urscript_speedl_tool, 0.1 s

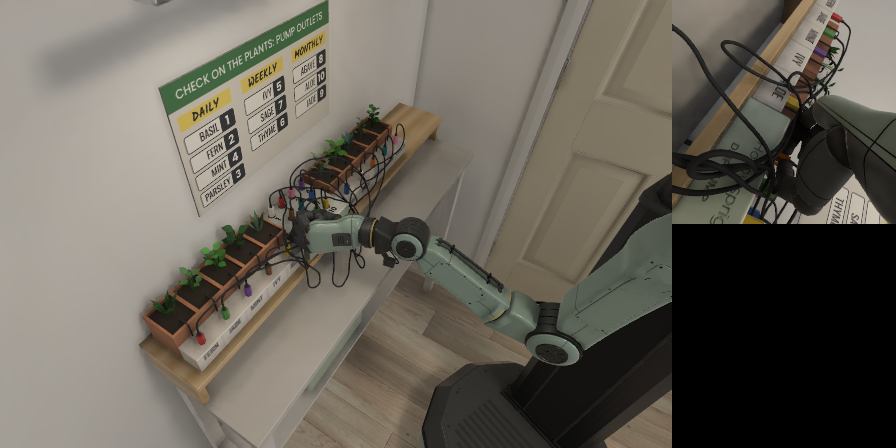R -70 714 709, -53 19 83, -84 0 -54, 0, tips 21 42 128, 25 69 130, 8 53 83, -13 50 73. Base. Camera 884, 0 72 70, 100 0 0

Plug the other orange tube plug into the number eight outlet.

speedl(in_tool([0.000, 0.000, 0.000, 0.00, 0.00, 0.00]), a=5)
rq_move(240)
set_thumb([0.000, 0.000, 0.000])
set_index([0.000, 0.000, 0.000])
set_middle([-0.010, 0.004, 0.007])
set_ring([0.006, 0.004, 0.016])
set_base([0.000, 0.000, 0.00])
